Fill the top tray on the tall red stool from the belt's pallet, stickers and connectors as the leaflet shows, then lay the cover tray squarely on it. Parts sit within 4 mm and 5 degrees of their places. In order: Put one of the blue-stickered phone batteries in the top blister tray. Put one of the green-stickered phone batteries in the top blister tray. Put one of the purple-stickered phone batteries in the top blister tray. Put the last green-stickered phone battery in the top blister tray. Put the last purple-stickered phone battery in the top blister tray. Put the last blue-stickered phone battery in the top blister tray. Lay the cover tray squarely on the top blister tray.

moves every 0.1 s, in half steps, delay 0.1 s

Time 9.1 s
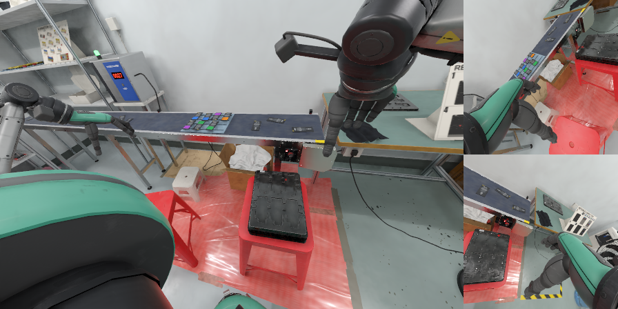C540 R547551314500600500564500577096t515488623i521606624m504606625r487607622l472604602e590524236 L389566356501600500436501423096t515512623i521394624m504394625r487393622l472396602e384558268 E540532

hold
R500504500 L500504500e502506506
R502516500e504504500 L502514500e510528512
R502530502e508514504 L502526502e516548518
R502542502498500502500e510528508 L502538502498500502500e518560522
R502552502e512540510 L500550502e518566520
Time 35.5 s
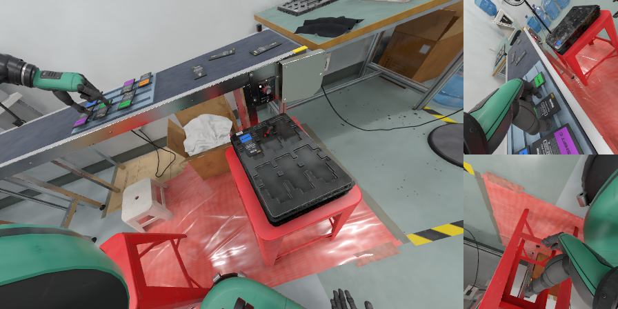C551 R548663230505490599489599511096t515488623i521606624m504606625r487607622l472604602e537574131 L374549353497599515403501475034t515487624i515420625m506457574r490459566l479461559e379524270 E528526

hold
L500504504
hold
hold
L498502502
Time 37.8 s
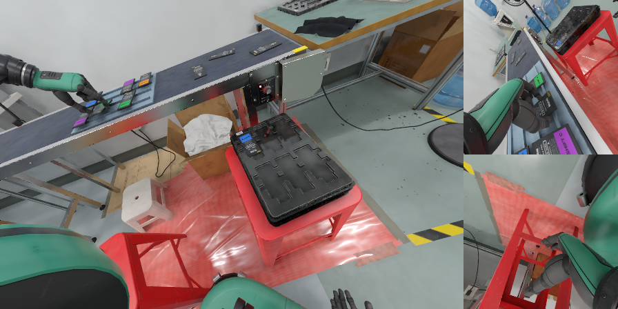C551 R548663230505490599489599511096t515488623i521606624m504606625r487607622l472604602e537574131 L375547353497599515403501475025t515481624i515425625m506457564r490459557l478459552e379524270 E528526

L555460491
L585472493
L609486492500500498500m500499499r499499499
L623496493e487522475
L629500493500498498500e491510483
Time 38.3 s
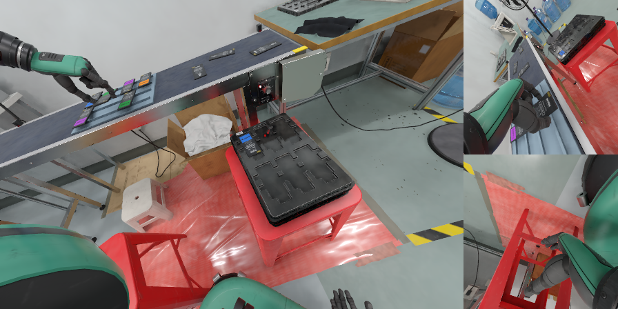C551 R548663230505490599489599511096t515488623i521606624m504606625r487607622l472604602e537574131 L394540349496599516403500474026t515481624i515425625m506455563r490457556l478458551e377528266 E528526

L633502494498498498500
L633502494
L632500496
L633500494500498498500
L633502494
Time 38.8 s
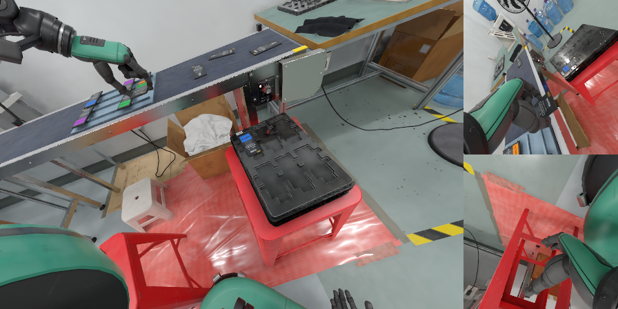C551 R548662230505490599489599511096t515488623i521606624m504606625r487607622l472604602e537574131 L428539344495599515404500473026t515481624i515425625m506455562r489457556l478458551e376528265 E528526

L633502494500498498500
L633502494
L631504494500498498500
L630510496
L628524495500498498500e537466552
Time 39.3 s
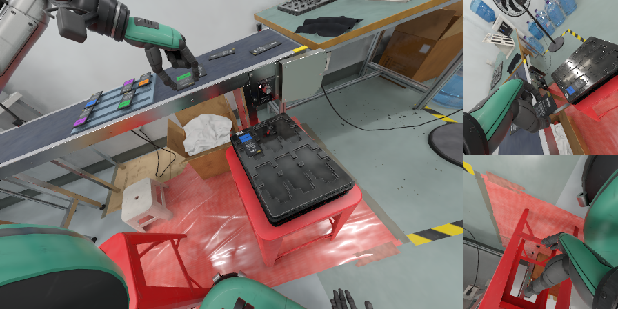C551 R548662230505490599489599511096t515488623i521606624m504606625r487607622l472604602e537574131 L462539340495599515404499471026t515481624i515425625m506455562r489457556l478458551e382520274 E528526

L620548497500496498500
L608572496
L592592499
L578608499500498498500
Re502500500 L570616500e542508542
